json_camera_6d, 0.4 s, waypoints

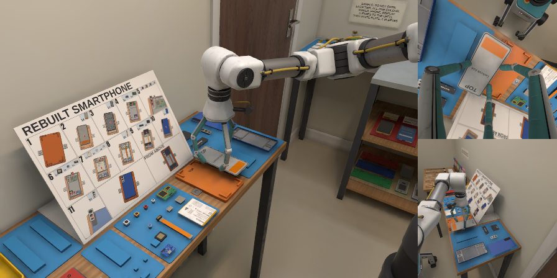R 24 61 951, -1 84 54, -58 44 -69, 72, tips 0 -50 199, 31 24 199, -30 23 199. Base. Camera 612, 1 -84 -54
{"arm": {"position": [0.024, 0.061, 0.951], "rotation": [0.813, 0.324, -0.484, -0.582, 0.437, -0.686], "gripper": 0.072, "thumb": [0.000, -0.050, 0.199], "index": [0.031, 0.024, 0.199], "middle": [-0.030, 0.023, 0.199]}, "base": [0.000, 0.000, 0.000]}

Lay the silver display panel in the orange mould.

{"arm": {"position": [-0.008, 0.094, 0.909], "rotation": [0.813, 0.325, -0.483, -0.582, 0.436, -0.687], "gripper": 0.057, "thumb": [0.000, -0.035, 0.198], "index": [0.024, 0.014, 0.197], "middle": [-0.024, 0.014, 0.197]}, "base": [0.000, 0.000, 0.000]}
